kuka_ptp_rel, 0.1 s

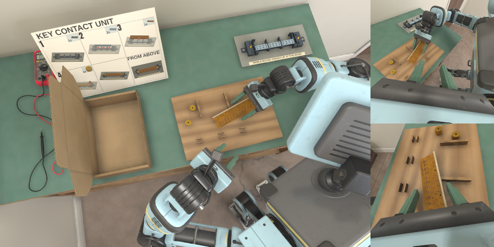R joints 105 37 -70 112 -90 61 -17, 490 -10 25, 5 69 -72, 100 -7 1, 68. L joints 99 49 -10 128 -61 94 2, 367 185 267, 14 -78 -61, -98 -18 0, 40. Torso joints 283. Base. Camera 353 355 1049, 20 -14 -97, -55 -83 1

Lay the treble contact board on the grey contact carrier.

R: PTP_REL {A1 -0.17, A2 0.11, A3 0.08, A4 0.12, A5 -0.05, A6 -0.24, A7 -0.09}
R: GRIP(28.4)
